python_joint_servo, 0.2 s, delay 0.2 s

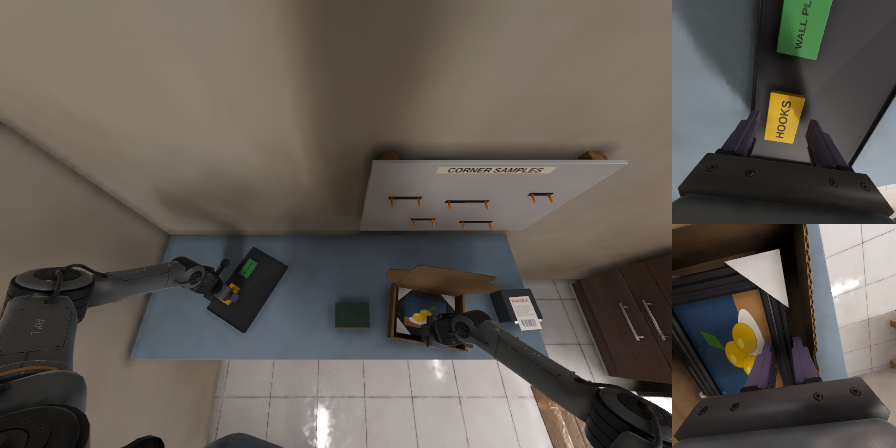R joints 44 43 -100 78 -40 -25 22, 348 -291 48, 2 -1 -100, -100 -10 -2, 26. L joints 38 58 -101 71 -28 -8 -93, 288 478 34, 0 0 -100, -23 -97 0, 65. Torso joints 744. Base. Head 15 63. Camera 221 17 1007, 44 12 -89, 26 -96 0
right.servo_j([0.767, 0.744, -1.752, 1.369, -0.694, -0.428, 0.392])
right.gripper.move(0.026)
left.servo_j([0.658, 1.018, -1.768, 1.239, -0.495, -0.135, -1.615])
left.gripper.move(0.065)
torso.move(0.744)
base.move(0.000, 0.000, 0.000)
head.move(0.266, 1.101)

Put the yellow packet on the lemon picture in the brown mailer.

right.servo_j([0.739, 0.707, -1.760, 1.294, -0.643, -0.411, 0.360])
right.gripper.move(0.000)
left.servo_j([0.652, 0.964, -1.807, 1.157, -0.456, -0.101, -1.607])
head.move(0.268, 1.101)
